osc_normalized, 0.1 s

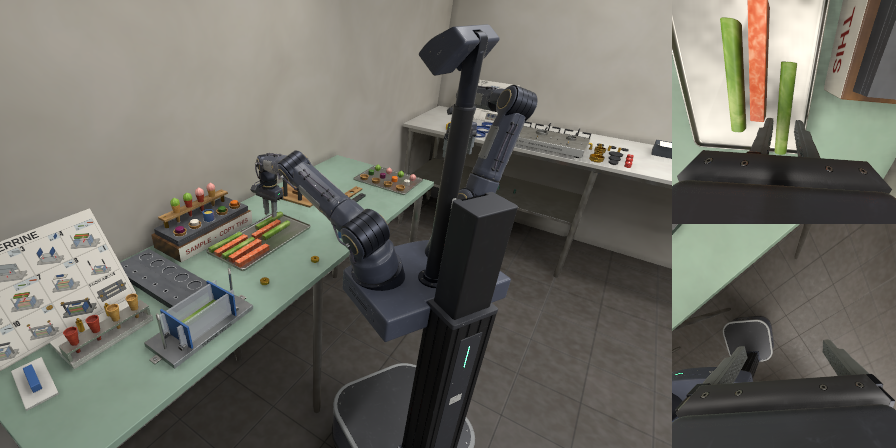R 386 -406 315, 0 0 -100, 0 -100 0, 110. L 673 289 48, 0 -1 -100, 88 48 -1, 30. Base. Camera -797 742 888, 77 -40 -50, -44 -90 3

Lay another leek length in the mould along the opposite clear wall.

[0.000, 0.000, 0.000, 0.000, 0.000, 0.000, -1.00, 0.000, 0.004, -0.030, 0.000, 0.000, 0.000, 0.45, 0.000, 0.000, 0.000]
